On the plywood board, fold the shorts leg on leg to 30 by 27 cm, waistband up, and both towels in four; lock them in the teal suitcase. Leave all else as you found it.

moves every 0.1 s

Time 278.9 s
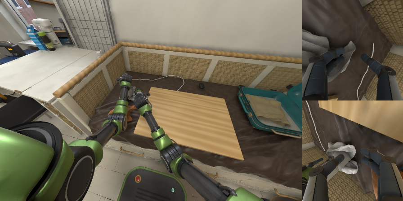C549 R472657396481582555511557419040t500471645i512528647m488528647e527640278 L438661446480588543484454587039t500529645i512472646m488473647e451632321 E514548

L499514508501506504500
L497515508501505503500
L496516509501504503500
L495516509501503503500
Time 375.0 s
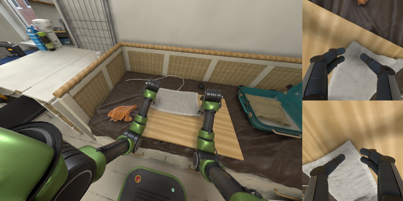C549 R595658362502600503447504415036t500473646i512526647m488527646e567648274 L501657386499600504493496600037t500528646i512474647m488473647e471646299 E514548

R504530503500492500500 L502530500500510500500
R503529502500493500500 L502529500500510500500
R503526502501494501500 L502526499500509499500
R502523502501494501500 L501523499500508499500
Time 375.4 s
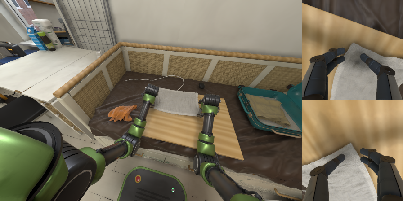C549 R596667363502600503454503411036t500473646i512526647m488526646e568650270 L502667386499600503504497600037t500528646i512474647m488473647e469649295 E514548

R502517501 L501517499501506499500
R501510501
hold
hold
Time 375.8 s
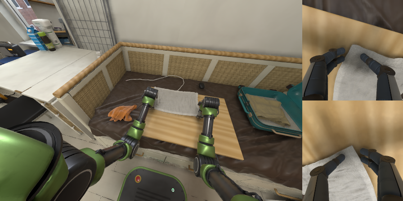C549 R596672364501600503457504410036t500473646i512526647m488527646e568651269 L502672386500600504509496600037t500528646i512474647m488473647e468650293 E514548

R500499499 L500499499500500500500
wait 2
L500499500
R500500500 L500500500
R500501500 L499501500
R500502500 L499502500
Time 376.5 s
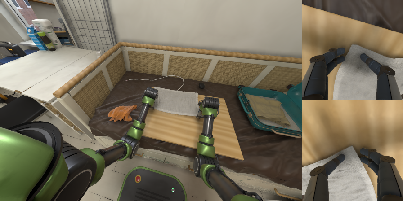C549 R596672364501600504457504410036t500473646i512526647m488527646e568651269 L502672386500600504509496600037t500528646i512474647m488473647e468650294 E514548

R500503499 L499503499
R499503499
R499503499 L500502499
R499503499
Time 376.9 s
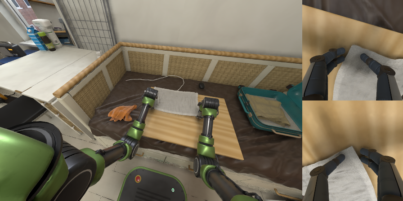C549 R596673364501600504457504410037t500473645i512526647m488527646e568651269 L502673386500600504509496600037t500528646i512474647m488473647e467651293 E514548

R500503499
hold
L500501500
L500502500
Ri500501500
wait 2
R500502499498500500500t500499500 L500501499499500500500
R500502499497500501500 L500502499497500501500
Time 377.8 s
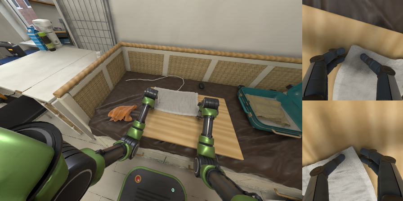C549 R597673364501600504457504410037t500473645i512526646m488527646e568651269 L502673386500600504509496600037t500527646i512474647m488473647e468651294 E514548

R500503500496499501500 L500501500496500501500
R500502500495499502500 L500501500495500501500
R500502500495500502500 L500502500495500500500
R499503499
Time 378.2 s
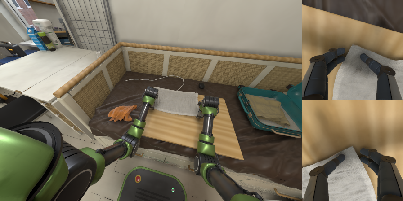C549 R597673364500600500458500409037t500473645i512527646m488527646e569650271 L502673387500600500509500600037t500527645i512474647m488473647e468649296 E514548

R499503499t500499501
Lt500501500
hold
L500502499
Rt500498501
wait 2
Rt500504500i500495500m500495500 Lt500496500i500505500m500505500
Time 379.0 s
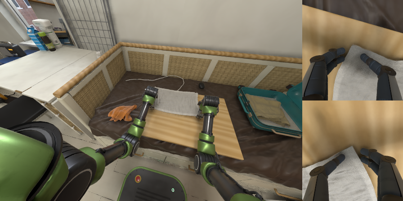C549 R597673364499600499457499410037t500473645i512527646m488527646e569649272 L502673386500600499509501600037t500528645i512474647m488473647e468649296 E514548

hold
R499503499t500505500 Li500505500m500505500
Ri500495500m500495500 Lt500496501i500505500m500505500
Rt500504500i500495500 Li500505500m500505500
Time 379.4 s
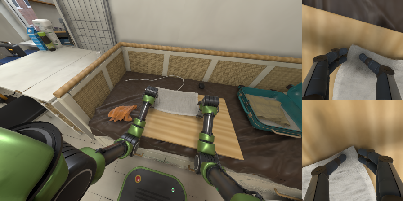C549 R597673364499600499457499410027t500477645i512521646m488521646e569649272 L502673386500600499509501600028t500524645i512480647m488479647e468649296 E514548

Rt500504500m500495500 Lt500496500i500505500m500505500
R500503498t500504500i500495500m500495500 L499502498t500495500i500505500m500505500
Rt500504500i500495500m500495500 Lt500495500i500505500m500505500
Rt500504500m500495500 Lt500495500i500505500m500505500
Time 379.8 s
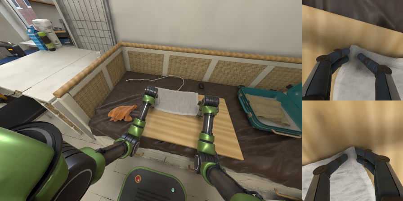C549 R597673364499600499457499410019t500480645i512516646m488516647e569649272 L502673386500600499509501600019t500520645i512485647m488484647e468649296 E514548

Ri500495500m500495500 Lt500495500i500505500m500505500
Rt500503501i500495500m500495500 Lt500495500i500505500m500506500
Rt500503501i500495500m500495500 Lt500495500i500505500m500506500
Rt500504501i500495500m500495500 Lt500495500i500506500m500506500
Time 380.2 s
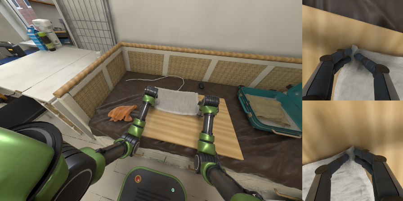C549 R597673364499600499457499410011t500483645i512511647m488511647e569649272 L502673386500600499509501600008t500515645i512490647m488490647e468649296 E514548

Rt500505500i500495500m500495500 Lt500495500i500506500m500506500
Rt500505500i500495500m500495500 Lt500496500i500506499m500506499
R499503498t500505500i500495500m500494500 Lt500495500i500506499m500506499
Rt500499500i500494500m500494500 Lt500496498i500505498m500505498
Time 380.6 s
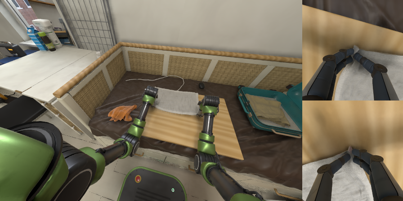C549 R597673364499600499457498410003t500486646i512506647m488506648e569649272 L502673386500600498509502600000t500512646i512495647m488495647e468649296 E514548

Rt500500499i500494499m500493499 Lt500484493i500513494m500513494
Rt500508497i500494497m500494497 Lt500475485i500521488m500521488
Rt500519492i500487493m500487493 L500501500t500472484i500524487m500523487
Rt500529485i500480488m500480488 Li500523487
R500502499t500530483i500477487m500478487 L500501500
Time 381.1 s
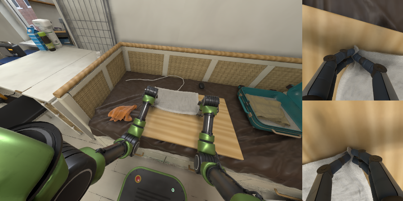C549 R597673364499600498457498410000t500487645i512504647m488504647e569649272 L502673386500600498509502600000t500509644i512497646m488497646e468649296 E514548

hold
Ri500478487
hold
R499503498
L499502500
hold
L499501500
R500503499
hold
L499502500
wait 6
L500501500
R500502499
hold
L499502500
R500503499
hold
hold
R499501496500500500500 L499500497
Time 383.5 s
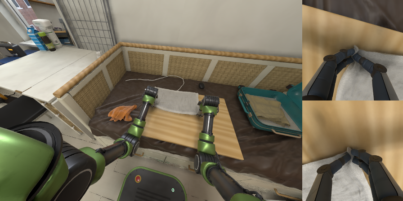C549 R597673364499600498457498410000t500488645i512504647m488504647e569649272 L502673386500600498509502600000t500509644i512497646m488497646e468649296 E514548

R498499493501501500500 L498497495501499500500
R498497491502502500500 L497495492502498499500
R498494489502503500500 L496493491
R498493488502503500500 L496492489502497499500
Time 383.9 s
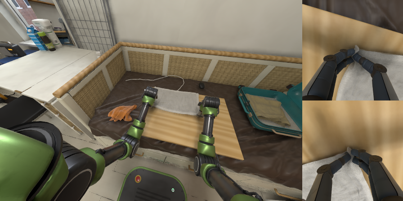C549 R596672362499600500456500410000t500487645i512504647m488504647e568651269 L501672384501600499508500600000t500509644i512497646m488497646e468650294 E514548

R497491487502503500500 L496491489502497499500
R497491486503503500500 L496491488503497499500
R496491485503503500500 L496491487503497499500
R496491484503504500500 L496491485503497499500
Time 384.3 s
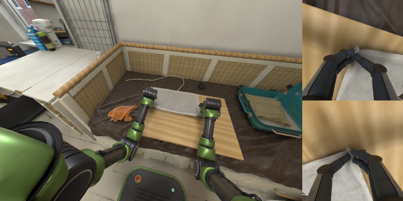C549 R595670358499600503453502412000t500487645i512504647m488504647e567652266 L500669381502600502505498600000t500509644i512497646m488497646e467652291 E514548

R496491483503504500500 L495490484503497498500
R496491481503504500500 L495491481502496498500
R496491479503503500500 L494491479502496498500
R494491475502503500500 L493491475502496499500
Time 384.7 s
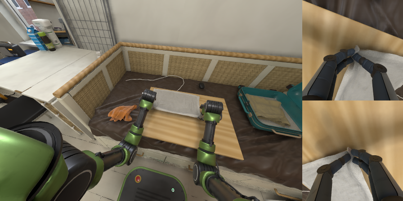C549 R594667352499600507449505414000t500487645i512504646m488504647e566655261 L499667375504600505501495600000t500509644i512497646m488497646e465654286 E514548

R493491472502503500500 L492492472502496499500
R493492470503503500500 L492492470502496499500
R493492471 L492492471503496498500
R495491475503502500500 L493491475503495498500
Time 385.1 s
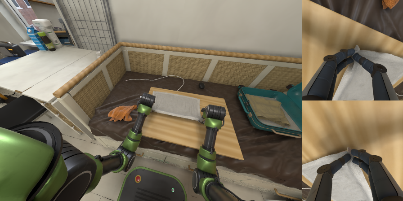C549 R592664343499600510447508416000t500487645i512504646m488504647e564658253 L497664366505600508496492600000t500509644i512497646m488497646e463657279 E514548

R496490481503502500500 L495490481
R498488489 L497488490502497499500
R499487497502502499500 L499487497
R501485503 L500485503502499500500
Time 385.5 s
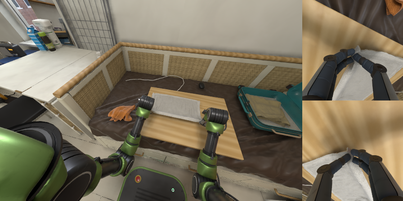C549 R591661339500599513445510417000t500487645i512504646m488504647e563658250 L495661362506599511492489599000t500509644i512497646m488497646e462658277 E514548

R501484506501501499500 L501484506
R502482509501500499500 L502483509
R502483511501500499500 L503483511502500500500
R503484512502500499500 L503484512
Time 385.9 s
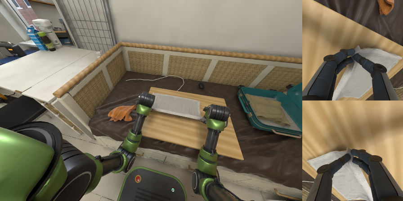C549 R592656342501599514445512418000t500487645i512504646m488504647e564657255 L496656365506599512492488599000t500509644i512497646m488497646e464656281 E514548

R503486513 L503486513502500500500
R504488515502500499500 L503488515502500500500
R504489517502500498500 L503489517503500500500
R505491520503500498500 L504490520503500501500
